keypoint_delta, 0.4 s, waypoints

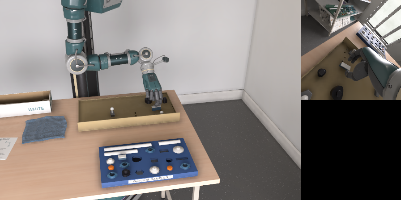R 23 807 1409, 1 100 0, 34 0 -94, 35, tips 15 22 125, 24 72 126, 6 71 125, -10 40 66, -22 39 59. Base. Camera 1600, 0 49 87, 100 0 0

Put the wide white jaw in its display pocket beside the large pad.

R501524500503499493497499508t500505500i500496500m500496500r500500500l500500499 B500500500
